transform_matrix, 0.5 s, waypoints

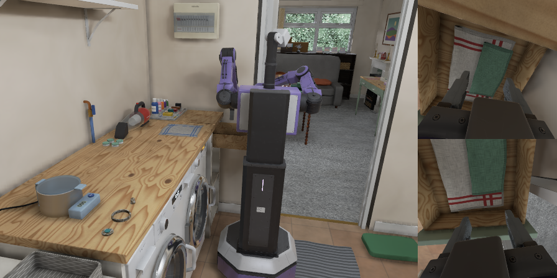R 482 50 913, 0 1 -100, 100 6 0, 65. L 472 234 913, 0 1 -100, 100 5 0, 66. Base. Camera -1712 65 1509, 93 14 -33, 16 -99 1
right matrix: -0.055 0.998 0.003 0.482 0.998 0.055 0.005 0.050 0.005 0.004 -1.000 0.913; gripper: 0.065
left matrix: -0.054 0.999 0.004 0.472 0.999 0.054 0.007 0.234 0.007 0.004 -1.000 0.913; gripper: 0.066
base: 0.000 0.000 0.000

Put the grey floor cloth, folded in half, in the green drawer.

right matrix: -0.145 0.989 -0.002 0.501 0.989 0.145 -0.002 0.028 -0.001 -0.002 -1.000 0.981
left matrix: -0.143 0.990 0.003 0.474 0.990 0.143 0.008 0.211 0.007 0.004 -1.000 0.982
